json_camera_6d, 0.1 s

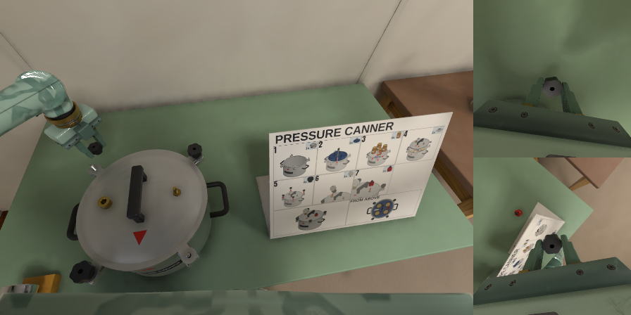R 483 -104 386, 1 55 83, 84 44 -31, 35. L -409 -27 638, 0 55 83, 47 -73 49, 35. Base. Head 0 56. Camera 617, 0 -56 -83
{"right": {"position": [0.483, -0.104, 0.386], "rotation": [0.538, -0.705, 0.462, 0.843, 0.443, -0.306], "gripper": 0.035}, "left": {"position": [-0.409, -0.027, 0.638], "rotation": [-0.881, -0.395, 0.261, 0.473, -0.733, 0.488], "gripper": 0.035}, "base": [0.000, 0.000, 0.000], "head": [0.000, 0.978]}

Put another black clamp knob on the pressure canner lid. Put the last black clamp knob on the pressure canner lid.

{"right": {"position": [0.430, -0.102, 0.374], "rotation": [0.360, -0.772, 0.524, 0.933, 0.298, -0.203], "gripper": 0.000}, "left": {"position": [-0.409, -0.027, 0.638], "rotation": [-0.881, -0.395, 0.261, 0.473, -0.733, 0.488], "gripper": 0.000}, "base": [0.000, 0.000, 0.000], "head": [0.000, 0.979]}
